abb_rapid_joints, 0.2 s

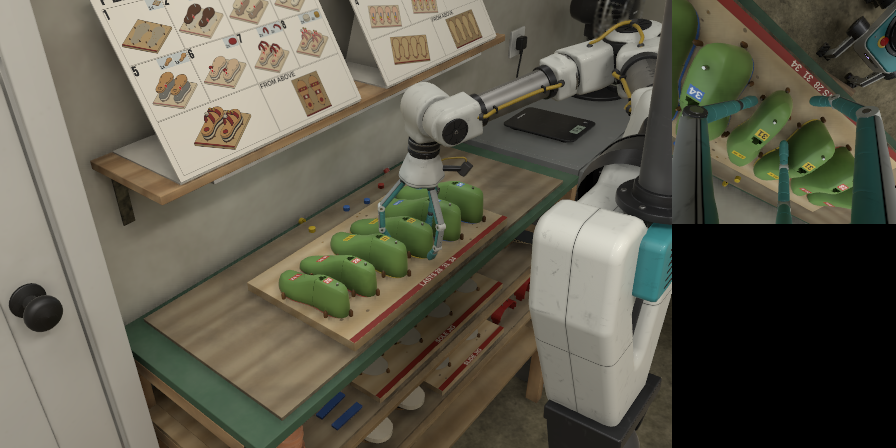R joints 105 66 -112 129 82 -77 -36, 491 -282 65, 6 0 -100, -17 98 -1, 89, tips 0 -52 200, 44 25 199, -44 25 199. Torso joints 318. Base. Camera -148 606 785, 59 -61 -53, -74 -67 -5
MoveAbsJ [104.6,65.7,-112.1,128.9,82.3,-76.5,-36.5], vmax, fine, tool0;
g_MoveTo 89.3;
Set_thumb [0.0,-51.6,199.6];
Set_index [43.7,25.5,199.1];
Set_middle [-44.2,25.2,199.1];
Set_torso [318.3];
Set_base [0.0,0.0,0.0];

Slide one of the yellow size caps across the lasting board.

MoveAbsJ [107.2,66.5,-110.1,129.9,85.8,-79.5,-36.8], vmax, fine, tool0;
g_MoveTo 89.6;
Set_thumb [0.0,-52.2,199.6];
Set_index [44.1,25.6,199.1];
Set_middle [-44.5,25.3,199.0];
Set_base [0.0,0.1,0.0];
